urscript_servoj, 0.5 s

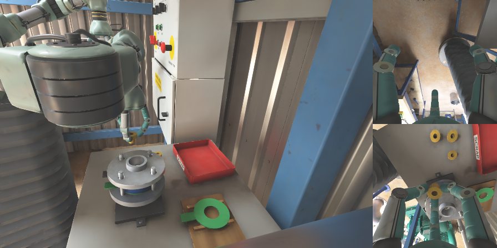R joints 89 59 -87 127 -126 113 -82, 389 -267 171, -1 0 -100, 40 -92 0, 25, tips 0 -22 146, 18 10 146, -17 9 147. L joints 117 45 -96 109 -108 119 -54, 439 221 329, 0 0 -100, 21 -98 0, 142, tips 0 82 147, 71 -41 147, -71 -41 147. Torso joints 375. Base. Camera 235 -782 462, 51 74 -43, 84 -54 5
servoj([1.5583, 1.0257, -1.5150, 2.2166, -2.1919, 1.9697, -1.4351]) # right
rq_move(209) # right
set_thumb([0.000, -0.022, 0.146]) # right
set_index([0.018, 0.010, 0.146]) # right
set_middle([-0.017, 0.009, 0.147]) # right
servoj([2.0447, 0.7940, -1.6682, 1.9046, -1.8884, 2.0833, -0.9489]) # left
rq_move(0) # left
set_thumb([0.000, 0.082, 0.147]) # left
set_index([0.071, -0.041, 0.147]) # left
set_middle([-0.071, -0.041, 0.147]) # left
set_torso([0.375])
set_base([0.000, 0.000, 0.0000])

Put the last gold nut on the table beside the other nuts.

servoj([1.3169, 0.8867, -1.3594, 2.1054, -2.3850, 2.0442, -0.3368]) # right
rq_move(236) # right
set_thumb([0.000, -0.007, 0.139]) # right
set_index([0.001, -0.001, 0.136]) # right
set_middle([0.000, -0.002, 0.137]) # right
servoj([2.0413, 0.7957, -1.6678, 1.9079, -1.8894, 2.0803, -0.9456]) # left
set_torso([0.376])
set_base([0.000, 0.000, 0.0003])
